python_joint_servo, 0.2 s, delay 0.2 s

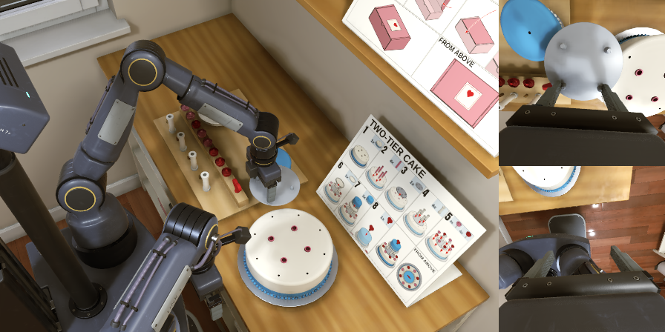R joints -38 -24 -2 123 -17 93 37, 200 -200 333, 0 0 -100, 0 -100 0, 110. L joints -15 42 5 91 -27 57 34, 491 79 143, 0 0 -100, -4 -100 0, 79. Torso joints 588. Base. Camera 95 -614 1238, 28 55 -78, 88 -47 -1
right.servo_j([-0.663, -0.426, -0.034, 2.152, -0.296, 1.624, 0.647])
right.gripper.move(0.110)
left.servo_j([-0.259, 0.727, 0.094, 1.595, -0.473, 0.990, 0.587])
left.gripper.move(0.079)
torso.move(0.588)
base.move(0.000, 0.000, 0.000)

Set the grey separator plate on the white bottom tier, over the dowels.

left.servo_j([-0.462, 0.815, 0.111, 1.551, -0.444, 1.008, 0.790])
left.gripper.move(0.069)
